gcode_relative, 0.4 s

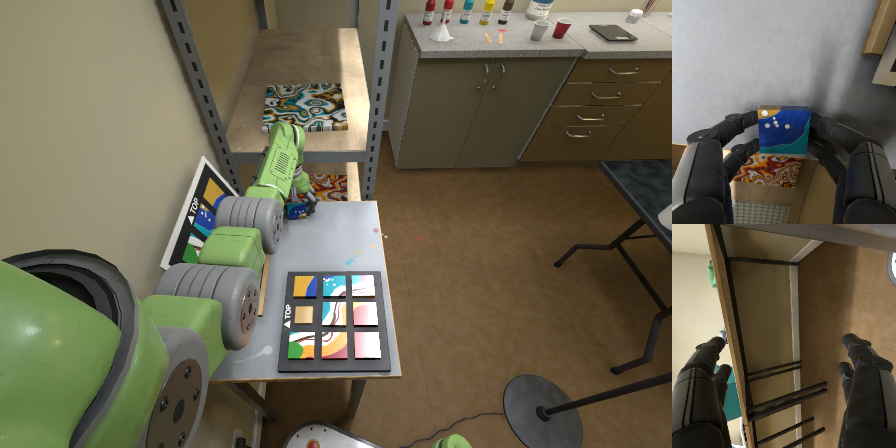R -13 -261 668, -90 -26 -36, 35 10 -93, 126, tips 18 -74 147, 18 74 147, -18 74 147, -18 -74 147. L 654 360 867, 0 0 -100, -48 88 0, 50, tips 18 33 146, 18 -33 146, -18 -33 146, -18 33 146. Base. Head 20 51. Camera 104 27 1579, 59 22 -78, 35 -94 0

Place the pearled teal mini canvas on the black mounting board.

T2 G91 G1 X-20.4 Y-9.6 Z27.0 A0.0 B0.0 C-13.4 S37.4
T2 M100 (thumb) 0.0 8.7 1.7
T2 M100 (index) 0.0 -14.1 3.1
T2 M100 (middle) 0.0 -14.2 3.1
T2 M100 (ring) 0.0 14.1 3.1
